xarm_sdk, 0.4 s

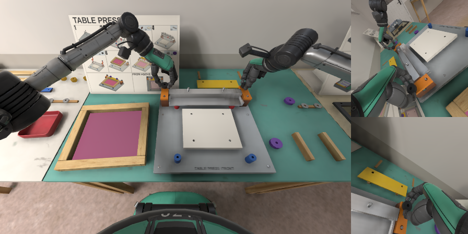R 554 -286 90, -1 1 -100, 98 -20 -1, 21, tips 15 29 124, 24 65 126, 6 65 125, -10 42 56, -22 42 51. L 556 46 88, 0 1 -100, 10 99 1, 21, tips 16 -30 124, 25 -65 125, 6 -65 125, -10 -42 56, -22 -42 51. Base. Head 0 46. Camera 144 0 441, 57 0 -82, 0 -100 0
right.set_servo_cartesian([554.0, -285.7, 89.9, -179.2, -0.6, 78.2])
right.set_gripper_position(189)
right.move_thumb(14.7, 29.0, 124.2)
right.move_index(23.6, 65.2, 125.6)
right.move_middle(6.0, 65.4, 125.2)
right.move_ring(-10.4, 41.8, 56.2)
right.move_little(-21.8, 41.6, 51.2)
left.set_servo_cartesian([556.0, 45.6, 88.3, 179.3, -0.3, 174.2])
left.set_gripper_position(182)
left.move_thumb(15.9, -29.6, 124.1)
left.move_index(24.6, -65.4, 125.3)
left.move_middle(6.1, -65.0, 124.8)
left.move_ring(-10.1, -42.4, 56.0)
left.move_little(-21.9, -41.7, 50.9)
base.move(0.0, 0.0, 0.0)
head.move(0.1, 46.3)

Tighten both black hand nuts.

right.set_servo_cartesian([554.5, -283.6, 89.4, -179.3, 0.1, 36.4])
right.set_gripper_position(57)
right.move_thumb(18.2, 48.0, 118.2)
right.move_index(22.0, 54.0, 122.3)
right.move_middle(5.8, 55.8, 121.7)
right.move_ring(-10.4, 42.8, 55.7)
right.move_little(-21.4, 41.5, 51.1)
left.set_servo_cartesian([555.7, 44.4, 88.6, 179.9, -0.6, 132.8])
left.set_gripper_position(46)
left.move_thumb(17.7, -50.1, 117.0)
left.move_index(22.5, -54.2, 122.2)
left.move_middle(6.1, -55.3, 121.0)
left.move_ring(-10.3, -43.1, 55.3)
left.move_little(-21.4, -41.5, 50.9)
base.move(-0.1, 0.1, 0.0)
